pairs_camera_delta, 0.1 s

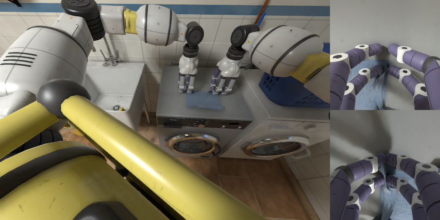R 374 -141 782, 0 62 78, -5 78 -62, 0, tips 29 -8 235, 29 10 235, -29 13 235, -29 -12 235. L 140 -160 799, 0 64 77, 6 -77 63, 13, tips 29 19 235, 29 -19 235, -29 -20 235, -29 20 235. Camera 1401, 0 -63 -78

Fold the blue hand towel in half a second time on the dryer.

R: position x=+0 y=+0 z=+1 rotation rx=+0.0 ry=+0.0 rz=-0.1 thumb thumb_x=+0 thumb_y=+25 thumb_z=-13 index index_x=+0 index_y=-38 index_z=-21 middle middle_x=+0 middle_y=-39 middle_z=-20 ring ring_x=+0 ring_y=+40 ring_z=-21 | L: position x=+0 y=+1 z=+0 grip=-9 thumb thumb_x=+0 thumb_y=-5 thumb_z=+0 index index_x=+0 index_y=+5 index_z=+0 middle middle_x=+0 middle_y=+4 middle_z=+0 ring ring_x=+0 ring_y=-6 ring_z=+0
